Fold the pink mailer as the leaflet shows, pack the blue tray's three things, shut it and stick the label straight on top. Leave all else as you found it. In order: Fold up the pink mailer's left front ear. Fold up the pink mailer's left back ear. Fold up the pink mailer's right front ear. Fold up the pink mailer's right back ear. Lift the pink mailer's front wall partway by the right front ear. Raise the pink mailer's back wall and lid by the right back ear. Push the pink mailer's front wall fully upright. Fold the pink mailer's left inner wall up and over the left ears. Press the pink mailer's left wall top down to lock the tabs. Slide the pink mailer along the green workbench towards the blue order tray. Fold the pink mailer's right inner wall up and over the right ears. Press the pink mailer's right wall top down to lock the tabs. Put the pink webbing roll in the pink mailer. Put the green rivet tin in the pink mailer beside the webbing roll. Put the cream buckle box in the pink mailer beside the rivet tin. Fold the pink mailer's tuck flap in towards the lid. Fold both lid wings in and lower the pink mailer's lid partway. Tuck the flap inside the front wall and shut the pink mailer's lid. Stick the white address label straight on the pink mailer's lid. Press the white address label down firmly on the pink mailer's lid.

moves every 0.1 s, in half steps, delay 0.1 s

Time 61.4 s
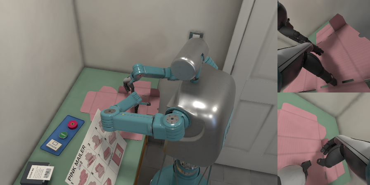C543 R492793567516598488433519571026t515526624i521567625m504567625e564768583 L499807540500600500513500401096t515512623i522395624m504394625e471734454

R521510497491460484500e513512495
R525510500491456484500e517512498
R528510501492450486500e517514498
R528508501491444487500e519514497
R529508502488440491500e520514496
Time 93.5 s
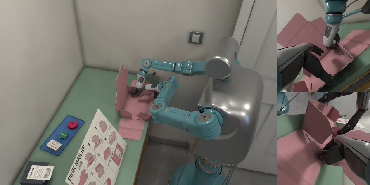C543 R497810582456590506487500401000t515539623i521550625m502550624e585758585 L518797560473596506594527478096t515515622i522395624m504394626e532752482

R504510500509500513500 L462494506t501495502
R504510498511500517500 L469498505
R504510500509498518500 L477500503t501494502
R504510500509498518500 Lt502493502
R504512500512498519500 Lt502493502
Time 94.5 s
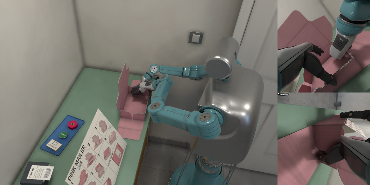C543 R498810582430569519486513402000t516538624i521549625m502549624e602770587 L510795562473596506594527478096t515512623i522395624m504394626e530750481

R503510501502498504500
Lt501495501
hold
R502510499 Lt501495501
L500486491t500494502i500510501m500505500
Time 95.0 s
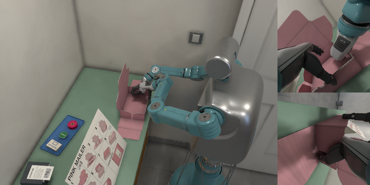C543 R498810582429568519486513402000t516538624i521550625m502549624e602770587 L510795561473596506594527478096t516511623i522395624m504394626e530750481

L502452472500498500500t500495502i500515502m500510500
L500434448502494495500t499496501i500515501m500511500e454474467
Rt503538478 L493444425501484484500i500513500m500511500e445470454
L488468410501476470500t499500500i500511500m500512500e452488441
L485486400502468463500i500511500m500512500e457496434
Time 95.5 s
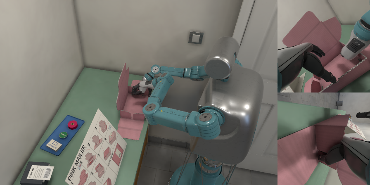C543 R498810582429568519486513402000t516538624i521549625m502549624e602770587 L510784551478597506596523484082t516507624i521413626m504406626e522746474

L485496395501464459500t500501500i500505500m500512500e457490428
L485498395501464457500t500497501i500501500m500500499e456478422
L485500395501462457500t500482502i499509499m500502499e456468414
L486500393501462457500t500497500i500502500m500504500e459464406
L485504395502462456500t500496499m500505501e467464400
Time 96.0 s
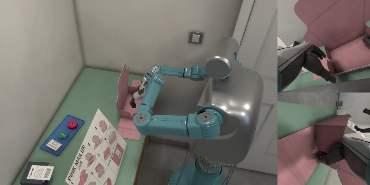C543 R498810582429568519486513402000t516538624i521550625m502549624e602770587 L507782524512599508598487515067t515503626i521423625m504417625e510742454

L484512403506460459500t500497498m500504500e478468395
L484526412509456464500t500493499e489478395
L485538422512454471500t500491500e502504402
L482548430515452477500t500488500e514524408
L482550435518452478500t501484499i499510498m500505499e523528408
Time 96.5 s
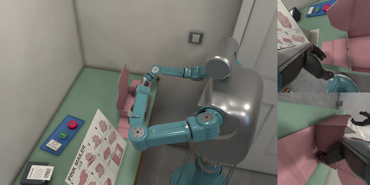C543 R498810582429568519486513402000t516538624i521550625m502549624e602770587 L504788498538588529573452548053t515491625i521424625m504423625e507738422

L481550436518452478500t500499500i500499500m500500501e529528411
L482552435518452478500t500499500i500497500m500499501e535528415
L487542448513460482500
L493520472
L497506495502494499500
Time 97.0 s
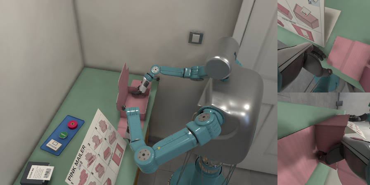C543 R498810582429568519486513402000t516538624i521550625m502549624e602770587 L500800484536574556540433563045t515484625i521423625m504424626e514743403

hold
Rt502539477m503489493 L500500500
L495512503498496501500
L486540512499486498500
L482550518499482498500
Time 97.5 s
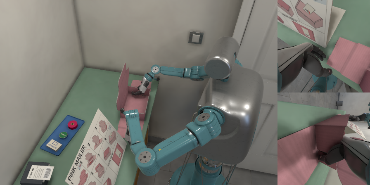C543 R498810582429568519486513402000t515538624i521550625m505549624e602770587 L499802484533574558538433564045t515483625i521423625m504424626e514745405

L489532519500488500500
Rt502538478m500490494 L500512518
L506506520m500498500
L506506520
Lm500498500
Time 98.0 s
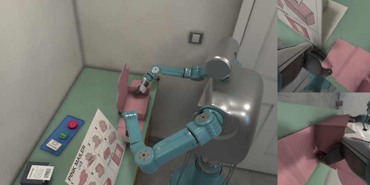C543 R498810582429567519486513402000t516538624i521549625m507549624e602770587 L497807488529575559533434568045t515483625i521423625m504423625e514747409

L505508513
hold
Li500501500m501500501
Lm501501501
L503506510i500502500
L503504510
L504498512
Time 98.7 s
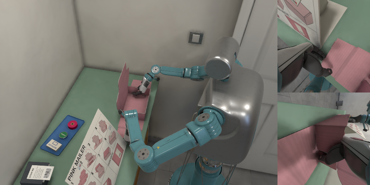C543 R498810583429567519486513402000t516538624i521549625m507549624e602770587 L497807489529576558533435568045t515483625i521423625m503422625e513748410

L504492512m502501501
Rt503539478 L503484510
L503480510i500504500m501504500
L503478510
L502476513m501506499
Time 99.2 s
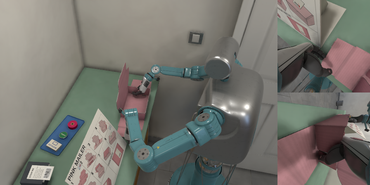C543 R498810583429567519486513402000t516538624i521549625m507549624e602770587 L497803489529575559532434568047t515483625i521421626m504420626e513746409

L503474514i500505500
L504472516m501506499
L504472521
L504472525m500505499
L505474522500504500500i500499500m499499500
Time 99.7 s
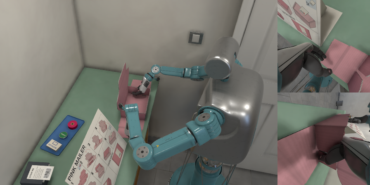C543 R498810583429567519486513402000t516538624i521549625m507549624e602770587 L498796493529574560533433567042t515483625i521426626m505426625e512745412

L502474521500508500500m499497500
L503478523500510500500i500497500
Rt504539477i497477487 L499490507
L494504476502494499500i500499500e504492473
L491526451502488499500
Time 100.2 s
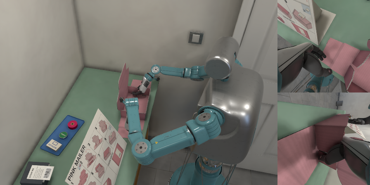C543 R498810583429567519486513402000t516538624i521549625m507549624e602770587 L499792496532575558536433566045t515483625i521423626m504423625e510744416

L490554445
L493566461
L498560487
L502542517
L506520542
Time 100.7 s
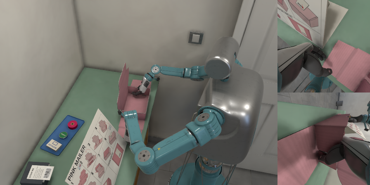C543 R498810583429567519486513402000t516538624i521549625m507549624e602770587 L497806487530574560532433567045t515483625i521423626m504423625e514746406

L509506545
L508502534
Li501505500
Li502506500
Li502507500
L504504507504504500500i502508500
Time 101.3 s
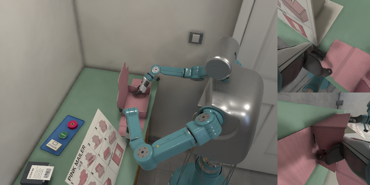C543 R498810583428566520486514402000t516537624i521549625m507547623e603770587 L498807493529575559532434568046t515483625i520419625m504423625e513749413

L503504496504512500500i502508500
R499508494 L503502487504518498500i502509500
R502502495t504540476i497478488m498492496 L502500481504518498500
R503498501501500502500 L501500479502514499500
R505498513501502502500 Li500502499
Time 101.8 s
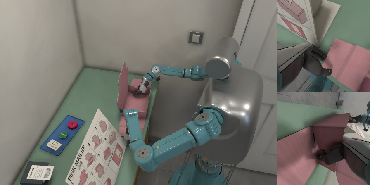C543 R498810583428567519486513402000t516538624i521550625m506548624e603770588 L499807490535574557539433564043t515483625i522426626m504424625e514748410

R504502521501504502500i497476487m502495497 L500500496500502500500i499498500
R501510515 L500500500i499495500m500499500
R501514506
R499516503i497475486m501492496
R499518503
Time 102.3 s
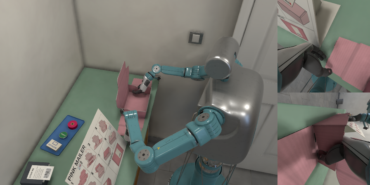C543 R498810585428566521484513402000t516539623i521551625m504549624e604770588 L499807488537574556541433562044t515483625i521424625m504423625e514747408

hold
hold
L495504507500502500500
L492508515500504500500
L494508519
L497506521
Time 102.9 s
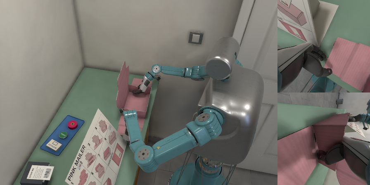C543 R498810585428567521484513402000t516539623i521550625m505549624e603770588 L498807490537574555542433562043t515483625i521424625m504425625e514748410

L500506522
L503506523m500497501
hold
Rt503539477m500492495 L502506513m500497501
Lm501497501
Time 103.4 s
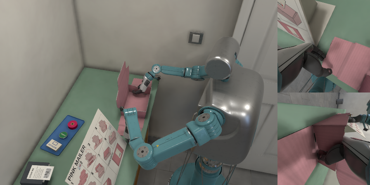C543 R498810585428567521484513402000t516538623i521550625m505549624e603770588 L498807493537575555542434563044t515483625i520422625m504424625e513748414

hold
Lm501496502
Ri497476487m501493496 L500506509i501502501
L502504508m500496501
L502500508
L500494509i502503500m500496501e496492502
Rt502539477m499492495 L500488509
L500482509i501505499
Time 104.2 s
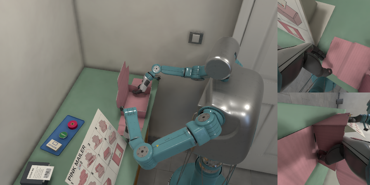C543 R498810585428567521484513402000t516538623i521550625m506549624e603770588 L498806493537575555542434562047t515483625i521420626m504422626e512748414

R501518502 L500480509502502499500i501507499m500498500
Rm501494497 L500480509
L500486509i500508499m500498500
Li500509499
Li500509499m499498500
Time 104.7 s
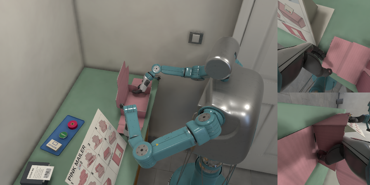C543 R498810586428567521484513402000t516538623i521550625m503549624e603770588 L498802493538575554542434562047t515483625i522420626m505423625e512746414

Li500510499
hold
L501490511i500510499
L503480514i500509499m500500501
L503474519m500502500
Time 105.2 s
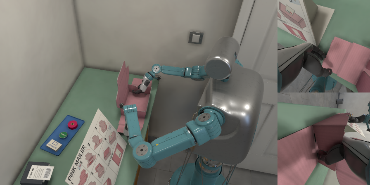C543 R498810586428566521484513402000t516538623i521550625m503549624e603770588 L498801493538575554542434562046t515483625i521424625m504421625e511745414

L503472523
L505472527i500505499
L505476531
L506480533i500503500
L506484530i501501500
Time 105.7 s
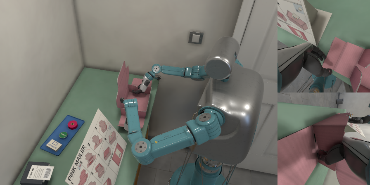C543 R498810586428566521484513402000t516538623i521550625m503549624e603770588 L499794498537575555542434562043t515483625i521427625m504423625e510743417

L504490521
Li501500500
Li500499501
Li500498501
Rt501539477 Li500498501
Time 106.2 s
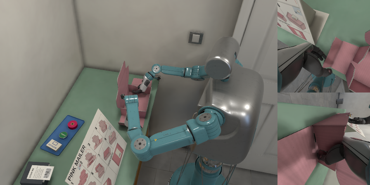C543 R498810586428566521484513402000t516538623i521550625m503549624e603770588 L500791501538575555542434562043t515483625i521426625m504423625e509743420

Li500499500
L498506496i500499500
L494512474
L490526454
L489552447
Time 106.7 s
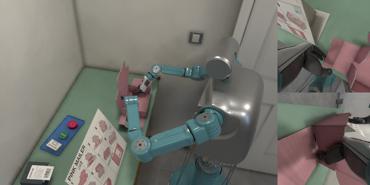C543 R498810586428567521484513402000t516539623i521550625m503549624e603770588 L499792499538575555542433562045t515483625i521423626m504423625e509743418

L491566460
L495562485e510514488
L500544513
L507522539
L508508547
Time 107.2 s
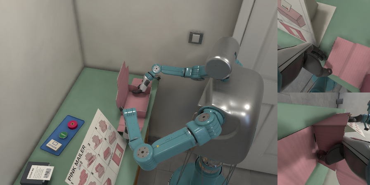C543 R498810586428566521484513402000t516539623i521550625m503549624e603770588 L498806492538574555542433561045t515483625i521424626m504423625e513747412

L504502529
L501500511
hold
hold
L496480502
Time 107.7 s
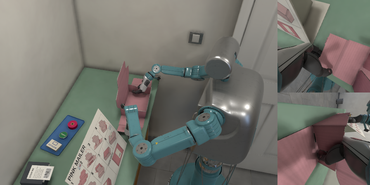C543 R498810586428567521484513402000t516539623i521550625m503549624e603770588 L499807498538574555542433561045t515483625i521424626m504423625e512749418

L497456504
L500438513
L504432525
L507434539
L508440550500500500500
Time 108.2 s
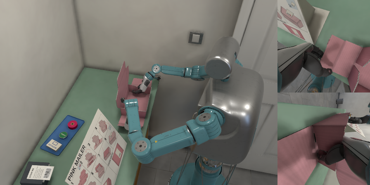C543 R498810586428567521484513402000t516539623i521550625m503549624e603770588 L500795500538574555542433562045t515483625i521423626m504423625e510745419

L510448564i500501499
L513452579e489476575
L515458591e493474587
L518464596
Rt500538477m501494497 L519476598
